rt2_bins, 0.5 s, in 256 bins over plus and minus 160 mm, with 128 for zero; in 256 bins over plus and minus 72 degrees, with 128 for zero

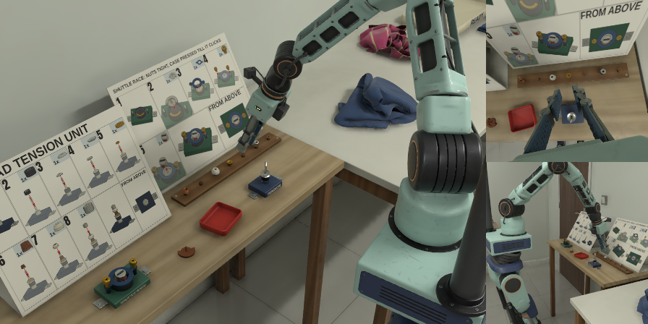R 560 -183 119, 39 2 -92, 3 -100 -1, 29. Base. Camera -171 921 1035, 45 -67 -60, -83 -56 0

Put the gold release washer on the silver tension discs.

0 171 123 89 128 128 117 202 128 128 128
